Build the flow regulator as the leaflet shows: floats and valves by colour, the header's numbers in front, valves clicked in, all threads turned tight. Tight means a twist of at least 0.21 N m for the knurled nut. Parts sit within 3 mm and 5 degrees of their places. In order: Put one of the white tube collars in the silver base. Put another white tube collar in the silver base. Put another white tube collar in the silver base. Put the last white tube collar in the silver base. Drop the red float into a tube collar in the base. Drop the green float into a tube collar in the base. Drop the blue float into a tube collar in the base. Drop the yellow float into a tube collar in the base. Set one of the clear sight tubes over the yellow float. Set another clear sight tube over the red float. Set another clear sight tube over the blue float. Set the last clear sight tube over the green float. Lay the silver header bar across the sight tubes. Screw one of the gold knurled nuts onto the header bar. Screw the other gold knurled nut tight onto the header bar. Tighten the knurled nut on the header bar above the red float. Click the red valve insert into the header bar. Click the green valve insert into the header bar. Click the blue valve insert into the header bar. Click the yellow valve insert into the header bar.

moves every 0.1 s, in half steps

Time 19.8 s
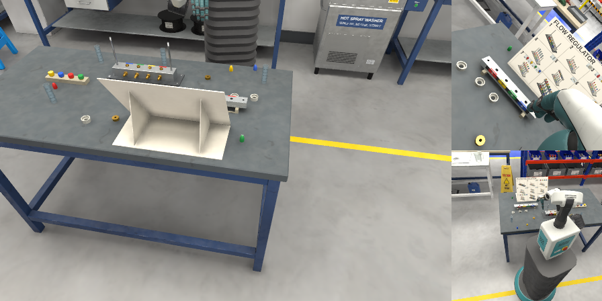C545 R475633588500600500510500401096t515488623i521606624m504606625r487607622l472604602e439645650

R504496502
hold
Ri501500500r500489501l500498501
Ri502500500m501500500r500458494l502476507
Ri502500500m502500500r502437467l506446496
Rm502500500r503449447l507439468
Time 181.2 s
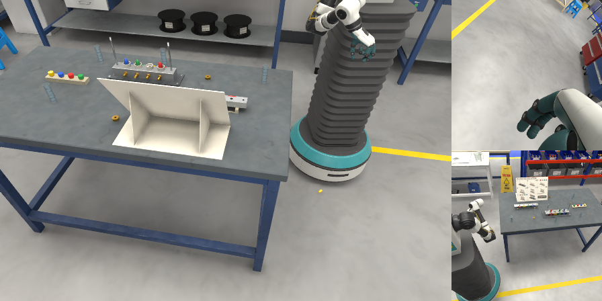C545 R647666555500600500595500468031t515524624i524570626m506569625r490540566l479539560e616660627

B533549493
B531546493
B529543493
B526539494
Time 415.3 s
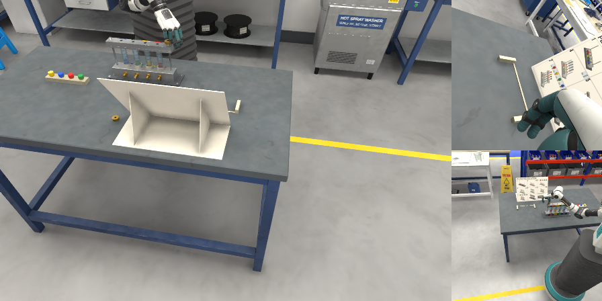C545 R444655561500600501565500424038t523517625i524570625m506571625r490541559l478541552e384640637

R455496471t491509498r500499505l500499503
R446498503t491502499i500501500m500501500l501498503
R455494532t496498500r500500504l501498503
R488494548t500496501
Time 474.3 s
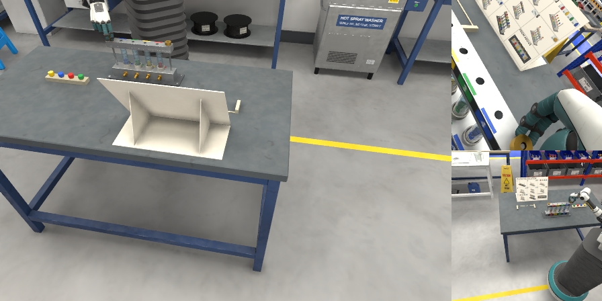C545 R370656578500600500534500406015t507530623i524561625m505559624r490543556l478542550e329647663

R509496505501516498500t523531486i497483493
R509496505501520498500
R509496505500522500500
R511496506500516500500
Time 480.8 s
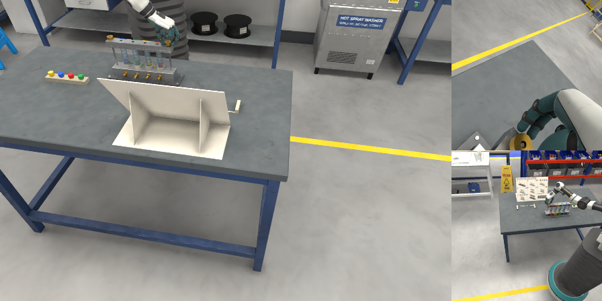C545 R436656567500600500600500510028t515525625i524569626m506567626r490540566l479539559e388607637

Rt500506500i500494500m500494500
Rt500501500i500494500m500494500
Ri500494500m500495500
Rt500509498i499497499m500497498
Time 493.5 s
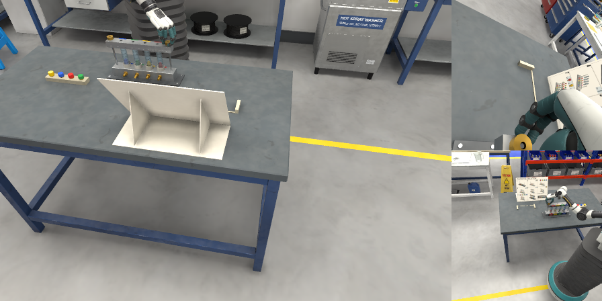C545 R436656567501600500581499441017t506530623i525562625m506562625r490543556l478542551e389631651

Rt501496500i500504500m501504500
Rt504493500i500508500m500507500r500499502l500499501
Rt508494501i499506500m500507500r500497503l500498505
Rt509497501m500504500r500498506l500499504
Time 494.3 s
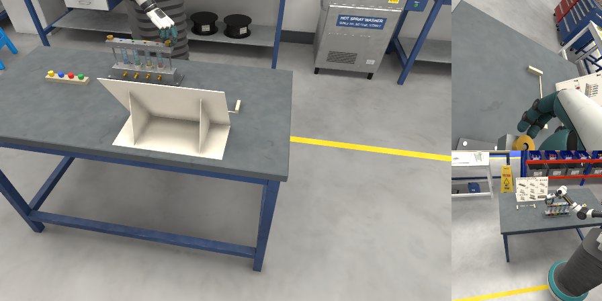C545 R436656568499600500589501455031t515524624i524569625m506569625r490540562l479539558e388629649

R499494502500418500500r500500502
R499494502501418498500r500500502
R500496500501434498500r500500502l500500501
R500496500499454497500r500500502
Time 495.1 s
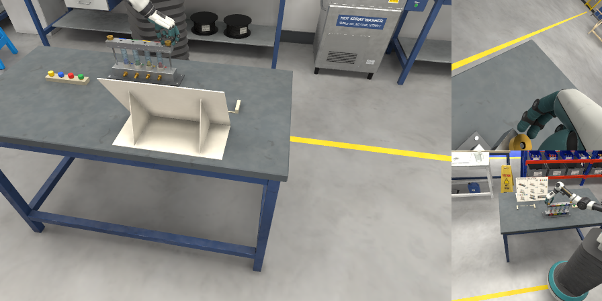C545 R436656567500600500600500509030t515524624i524569625m506569625r490540566l478539560e388608637

hold
hold
hold
hold
R499498506
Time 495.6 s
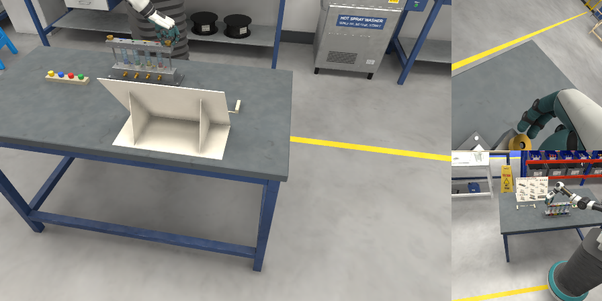C545 R436656567500600500600500510030t515524624i524569625m506569625r490540566l478539560e388607637

hold
hold
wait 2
Rt500505500i500495500m500495500
hold
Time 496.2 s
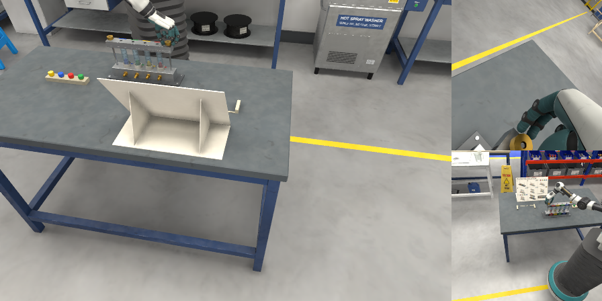C545 R436656567500600500600500510026t515526624i524567625m506567625r490540566l478539560e388608637

Ri500495500m500495500
R500496504t500499500i500495500m500495500
Ri499500500m500495500
Rt501512497i499495498m500495498r500500499l500501499
Rt503525492i498490496m499491495r500500497l501500497
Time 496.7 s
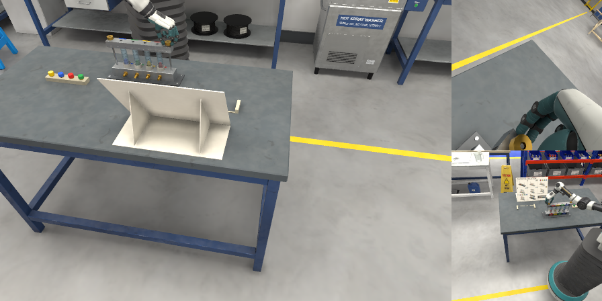C545 R436656567500600500600500510022t515526624i523564625m506563626r490540566l478539560e388608637

Rt503526491i499489496m499491495l501501497
R500496504500502500500t502523493r500500497
R500496504500516500500t502522493i498488497r500500497l501501497
R502494505500534500500t502523492m500491496
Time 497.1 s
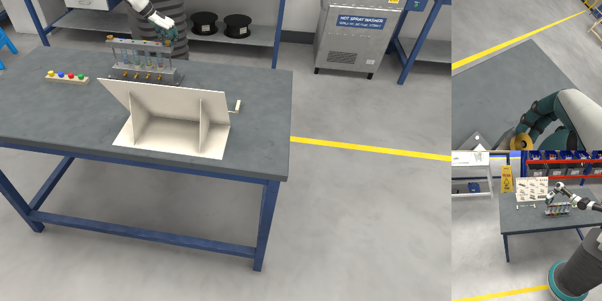C545 R436656567500600500600500508018t515530624i524564625m505562625r490540562l479540557e387610638

R502496505500556500500i497487496r500500497l500500498
R501496503500564500500t504525491i498486495m500489495r500501497l500500498
R501496503498546499500t507526490l500500498
R501494503497522501500t509529489i497485495m500487494r500501498l500501498
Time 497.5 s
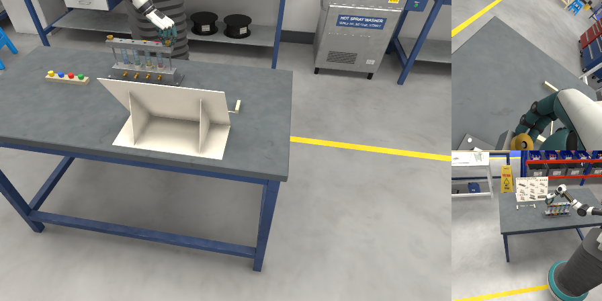C545 R436656567500600501596500473017t510530623i524562625m506562625r490541559l479540554e386624645

Rt511530488m500486494r500501498l500501498
Rt512530488
R501494503500500500500r499501499l500501499
R500496504500510500500
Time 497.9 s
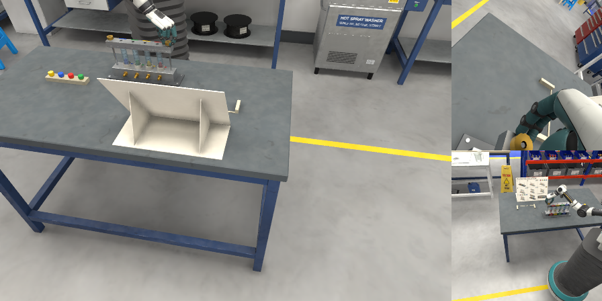C545 R436656567500600500595500468017t510531623i524562625m507562625r490542556l478541551e386625645

R502496505500526500500
R503496506500540500500t513530487i497485494r500501499
R503496506500546500500
R502496505500538500500t517530488m498485493
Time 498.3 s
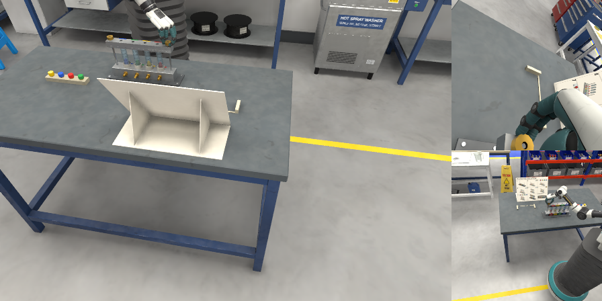C545 R436656567501600500584499446016t506531623i523561625m508563625r490543556l478542551e388630649

R500494504499522502500
Rt521530487i498487495m498484492
hold
Rt523531487
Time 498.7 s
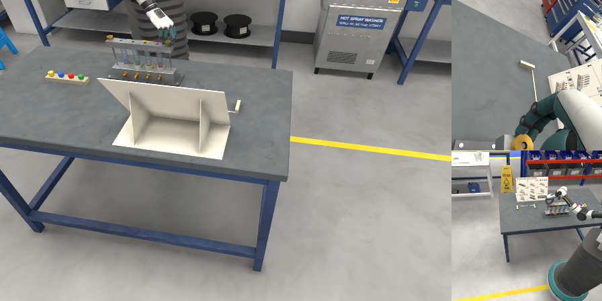C545 R436656567500600500581500441016t506531623i524561625m507563625r490543556l478542551e389631651

R502494505500504500500
R503494506500510500500
R506496510500516500500t521530487i496483494m499487494
R506496510500520500500
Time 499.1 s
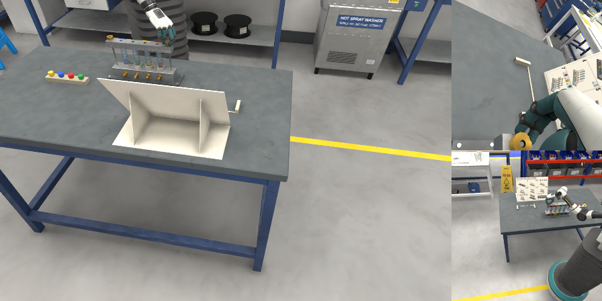C545 R435656567500600499578499437015t508532623i525563625m506561624r490543556l478542551e389631652

R508494511502520501500
R508496511502514501500i495482493
R507496508
hold
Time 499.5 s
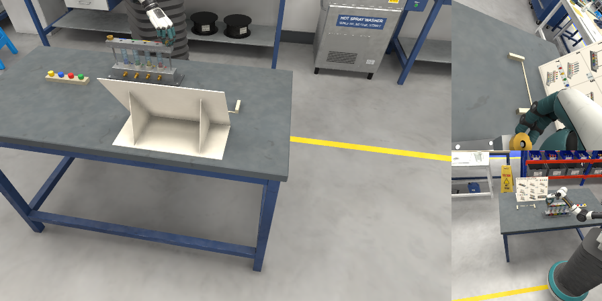C545 R435656567500600500572500431014t507533623i525563625m506560624r490543556l478542551e390632653

hold
Rt521529486i497480492m500492496
Rt511515495i499490497m500496498
Rt499500500i501500500m499500500
Rt500498500i500502500m500502500
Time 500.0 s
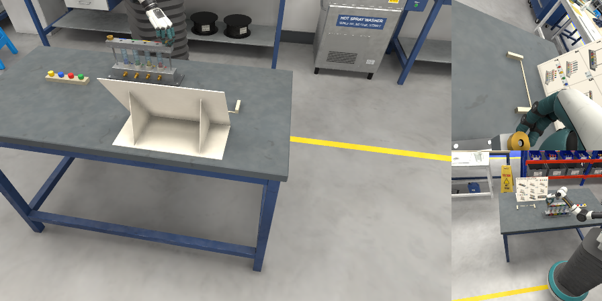C545 R435656566500600499571500430014t508532623i524564625m506559623r490543556l478542551e390632653

Rt501496500i500504500m500504500
Rt505492500i499507499m501508500r500499502l500499501
Rt508492501i500506500m501509501r500497503l500500503
R502498505500500500500t508494501i500502500m501509501r500498506l500499504
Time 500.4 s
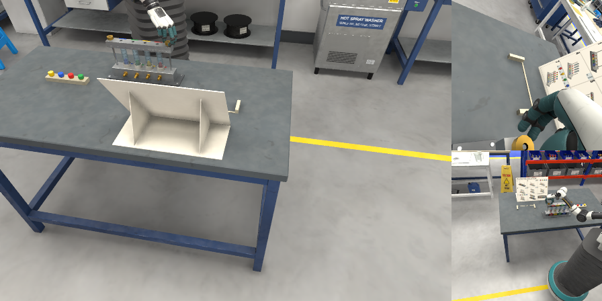C545 R436656568500600500572500430030t511524623i523571625m506568624r490542557l478541552e391632654

Rt504498501m501505501r500499504l501497504
R499490502t501501500m500500501l501498505
R501474503r500500502
R496462500r500500502
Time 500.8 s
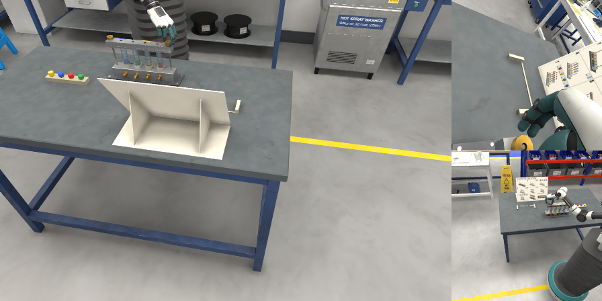C545 R436654568500600500571500430033t515522624i523570625m506571625r490540562l478539558e391632653

R486466497500498500500r500500502l500500502
R461472488r500500502
R431476476500496500500r500500502
R404478468500496500500r500500502
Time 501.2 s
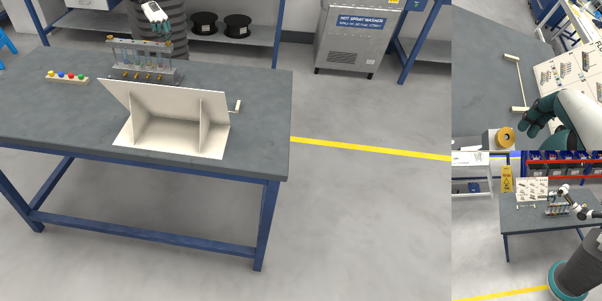C545 R429649565500600500572500431033t515523624i523570625m506570626r490540565l478539560e387630649

R388486464500496500500
R381496467t500502500i500499500m500498499
R380506473500500500500t501512498i500494499m500493498r500500499l501500498
R383516481500504500500t500504500i500498500m500497499r500499500l501500500
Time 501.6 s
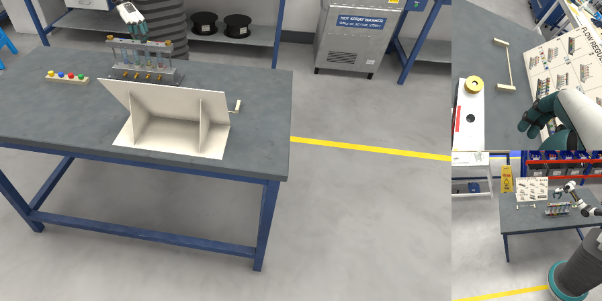C545 R406648558500600500573500432027t515526624i524569625m506568625r490540566l478539559e369631643

R384528487500506500500t501514497i499493499m500493498r500500498l501500498
R386536492500508500500t499496501i500501500m500502501r500500501l500500501
R386542497500512500500
R387550502500514500500i501503501
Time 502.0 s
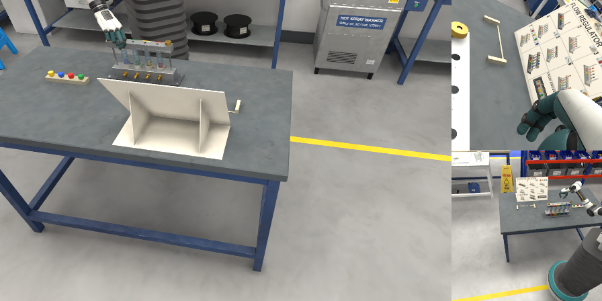C545 R383655556500600500570500428022t515529624i523566625m506566625r490540566l479539559e350635644

R389554508500518500500
R391556511500520500500
R392556514500522500500
R392556514500524500500
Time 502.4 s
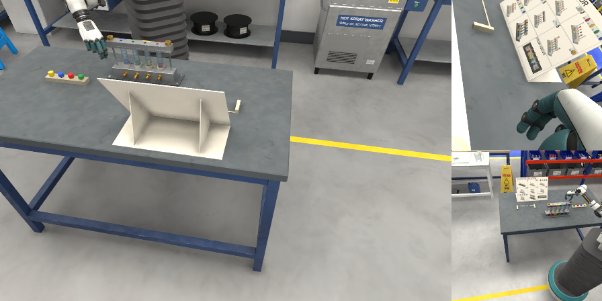C545 R361667557500600500560500420026t514526624i524568625m506568625r490540566l479539560e330637651

R394556515500524500500
R391556516500526500500
R391554516499528502500
R391552516499528502500
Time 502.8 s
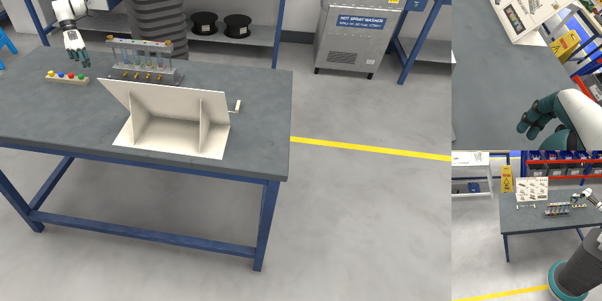C545 R342677559500600500547500412026t514526624i524568625m506568625r490540566l479539560e314635659

R391548516500528500500
R406540513500524500500
R427530508500518500500
R458518507499512502500
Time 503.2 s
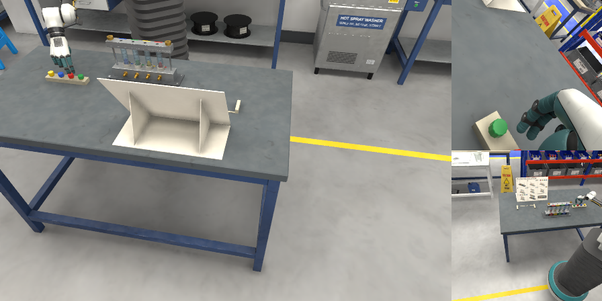C545 R322687561500600500530500405026t514526624i524568625m506568625r490540566l479539560e305632664

R482504504
hold
R502496501
hold
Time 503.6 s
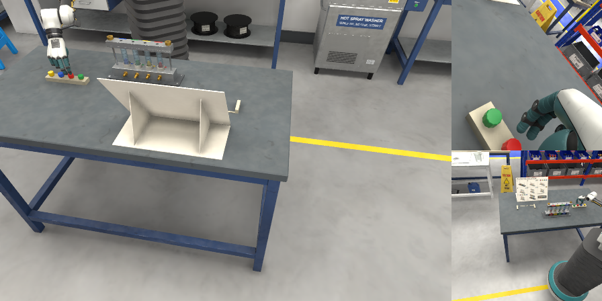C545 R318688562500600500527500404026t514526624i524568625m506568625r490540566l479539560e304632665

R502500501
R504508502
R504518500
R504524500498500499500
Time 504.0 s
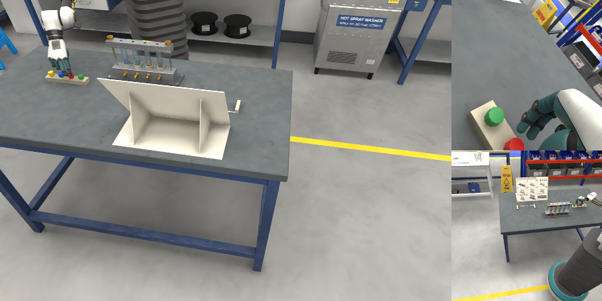C545 R318690562500600500527500404026t514526624i524568625m506568625r490540566l479539560e305633665

R504522500
R503516504500500500500
R501508503
hold
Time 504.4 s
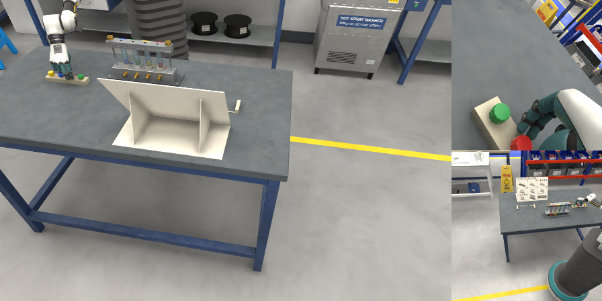C545 R318695561500600500527500404026t514526624i524568625m506568625r490540566l479539560e308635664

hold
hold
Rt501505500i500495500m500495500
hold
Ri500494500m500495500
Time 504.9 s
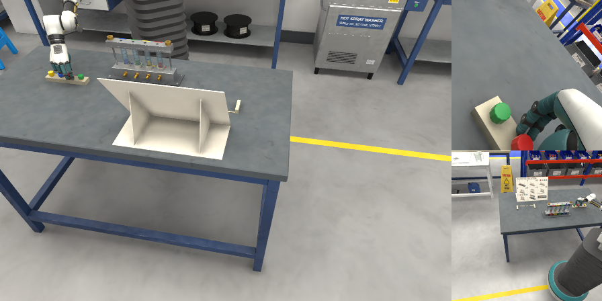C545 R319695562500600500527500404021t515529624i524564626m506564625r490540566l479539560e308635664

Rt500499500i500494500m500495500
Rt501510497i499494498m500496498r500500499l500500499
Rt502523492i498490496m500491495r500500497l501500497
Rt504533487i497488495m499488494
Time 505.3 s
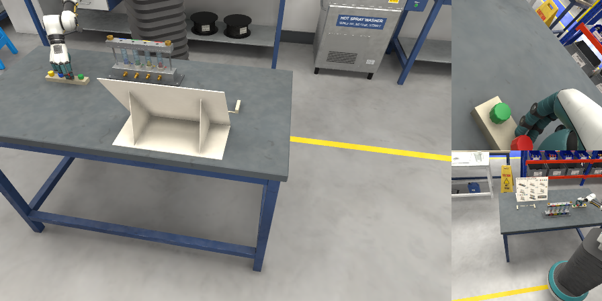C545 R318695561500600500527500404017t515529624i524562625m506562625r490540565l479539559e308635664

Rt504530488i497487495r500500497l501501497
R504492502i497485494m499487494r500500497l501500497
R502486501
R502474501r500500497l500500498
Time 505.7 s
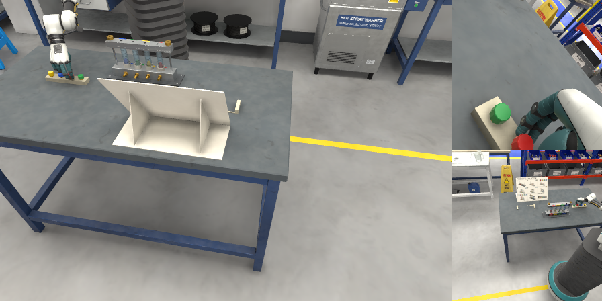C545 R319694562500600500527500404016t515531624i523562625m505562625r490540561l479539555e307635664

R502460501
R501462503t503529488r500501497l500500498
R501476503
Rr500501498l500501498
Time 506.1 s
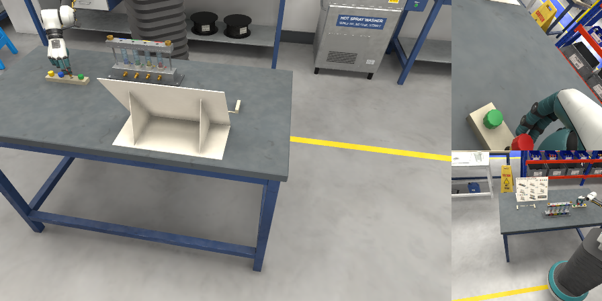C545 R319689562500600500527500404016t515531624i523562625m505562625r490541558l479539553e304632665

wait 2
Rr499501499l500501499
hold
R503496499
Rt502528488r500502499l500501500
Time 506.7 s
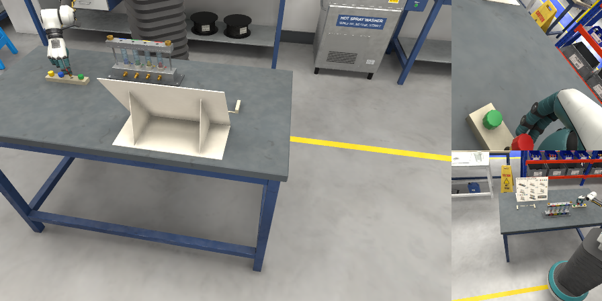C545 R319689561500600500527500404016t515531624i523562625m505562625r490542556l478541551e304632664

hold
hold
R515484501500498500500
R534468500
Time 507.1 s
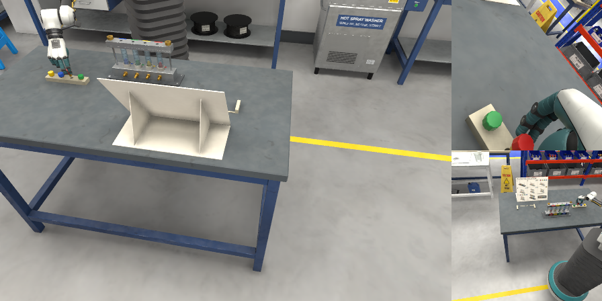C545 R319688561500600500527500404016t514531623i523562625m505562625r490543556l478542551e305632664

R561448497500496500500
R582434497500494500500
R596426495498492499500
R601424494498492499500
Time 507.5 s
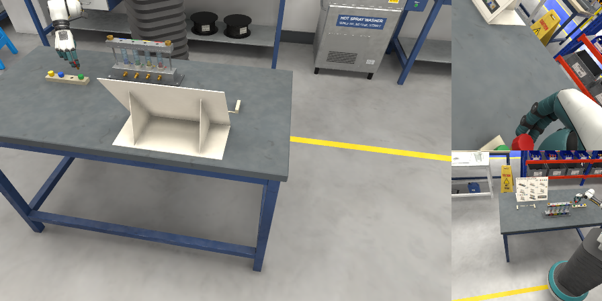C545 R334677560500600500531499405016t514531623i523562625m505562625r490543556l478542551e309634662

R601424494500494500500
R603424495500494500500
R604426498
R605428500499496497500
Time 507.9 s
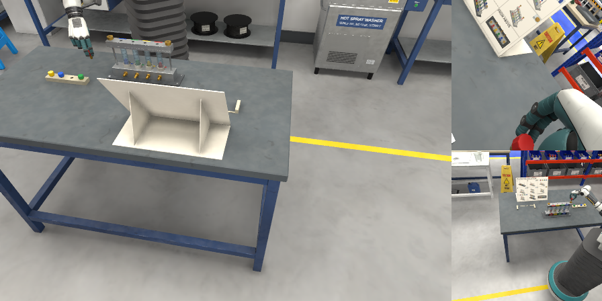C545 R354663559501600499534499406016t514531623i523562625m505562625r490543556l478542551e323638655

R607434504
R611438506
R613446510
R618452514500502500500
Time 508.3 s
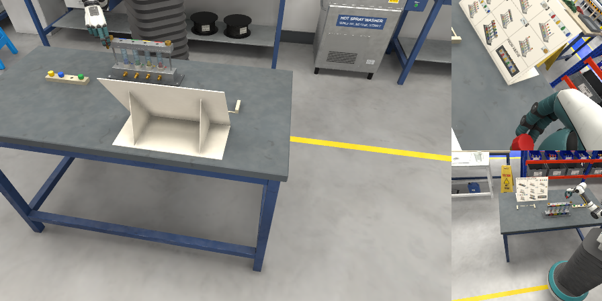C545 R375651559502600499535498406016t514531623i523562625m505562625r490543556l478542551e345640650

R618466521500504500500
R620476527498504499500
R619486529498506499500
R620494531498506499500
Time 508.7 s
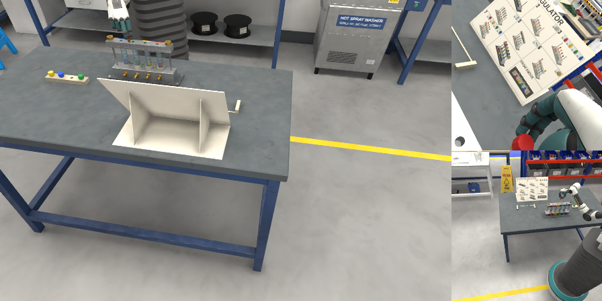C545 R398646563502600498532498405016t514531623i523562625m505562625r490543556l478542551e369640651

R618506535500508500500
R611512535500508500500
R589514528
R560510519498504499500
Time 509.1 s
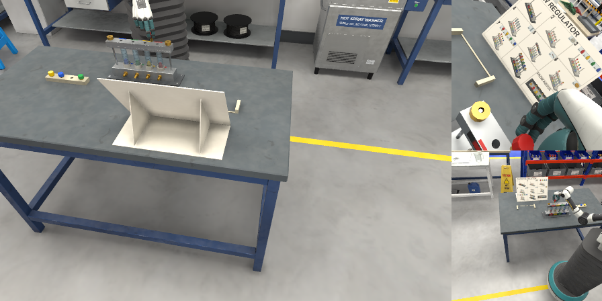C545 R418648568502600498528498404016t514531623i523562625m505562625r490543556l478542551e388639658

R528506511
hold
hold
hold
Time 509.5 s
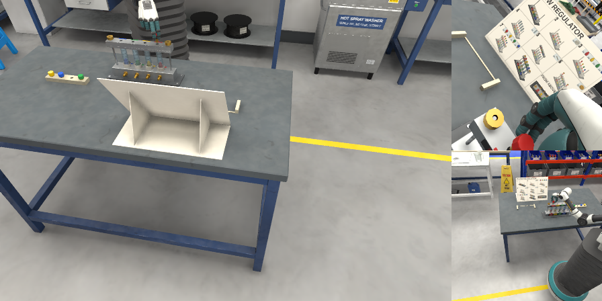C545 R423650570503600498527497404016t514531623i523562625m505562625r490543556l478542551e390639660

R503496504
hold
hold
hold
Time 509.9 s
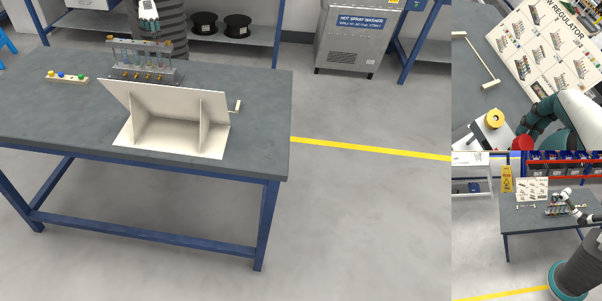C545 R424650570503600498527497404016t514531623i523562625m505562625r490543556l478542551e391639660

hold
R500502504
R500506504
R500510504
R501510503
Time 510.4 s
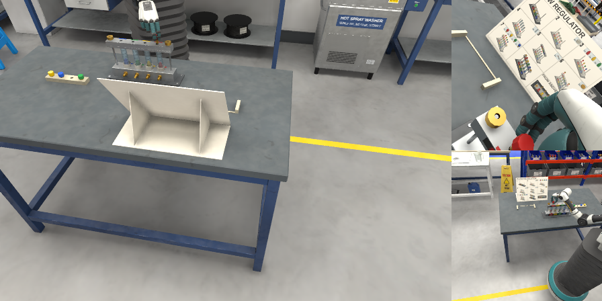C545 R423651570503600498527497404016t514531623i523562625m505562625r490543556l478542551e390639661

R499508502
R499506502
R501504503
hold
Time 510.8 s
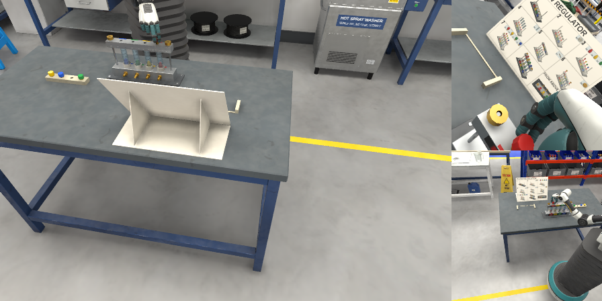C545 R423653570503600498527497404016t514531623i523562625m505562625r490543556l478542551e390640661

hold
hold
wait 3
R498496504
hold
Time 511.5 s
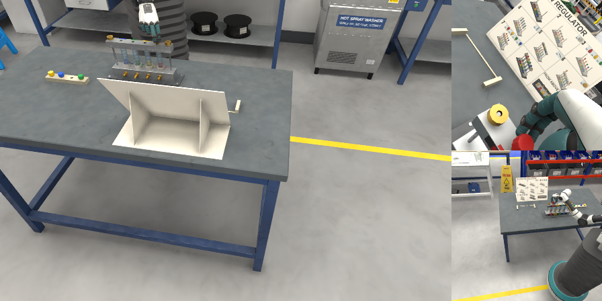C545 R423653570503600498527497404016t514531623i523562625m505562625r490543556l478542551e390640661

hold
R501496503
hold
R501498503
R501502503
R501508503
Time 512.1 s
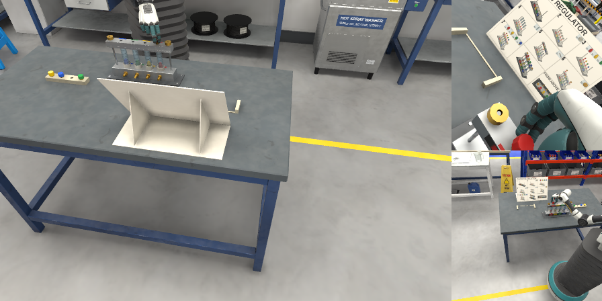C545 R423654570503600498527497404016t514531623i523562625m505562625r490543556l478542551e389640661

R501514503
R501518503
R501520503
R500526504
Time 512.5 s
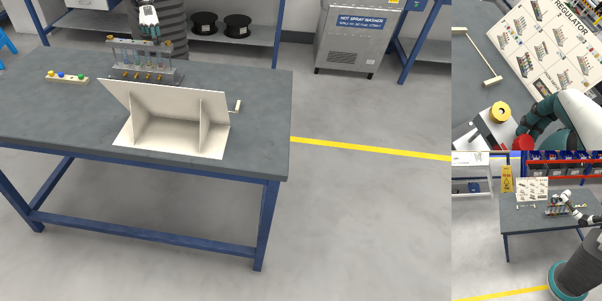C545 R423656570503600497527496404016t514531623i523562625m505562624r490543556l478542551e389641662

R500534504
R501538503t504529489
hold
R501530503
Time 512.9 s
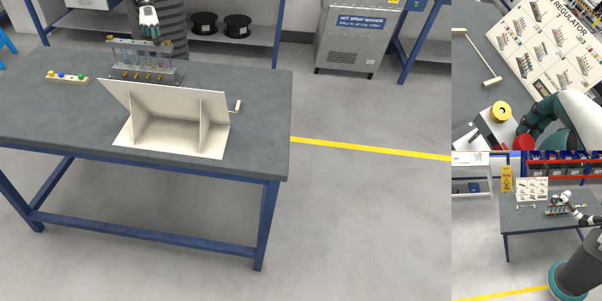C545 R423656570504600496527495404015t514532623i523562625m505562624r490543556l478542551e389641662

R501520503
R501510503
R501500503
R501494503
